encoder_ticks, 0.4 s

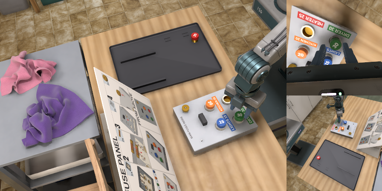R joints -65 50 -44 84 38 62 165, 520 365 88, 0 0 -100, -46 89 0, 41. Torso joints 480. Camera 906 787 999, -10 -55 -83, -93 34 -11
1305,2619,1545,3002,2475,2748,3931,41,480

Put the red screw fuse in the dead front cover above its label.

1354,2492,1580,3115,2378,2712,3591,50,480
